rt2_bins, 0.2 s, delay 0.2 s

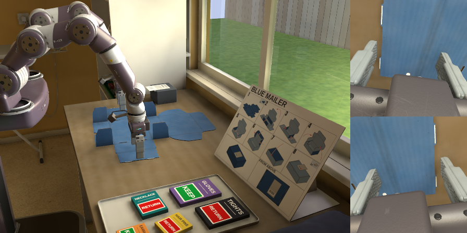R 473 -248 32, -1 6 -100, 2 -100 -6, 92. L 466 219 34, 0 -6 -100, 1 -100 6, 92. Base. Camera 321 -1429 667, 23 89 -39, 97 -25 -1

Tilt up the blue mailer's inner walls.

0 128 128 123 128 128 128 5 128 128 123 128 128 128 6 128 128 128
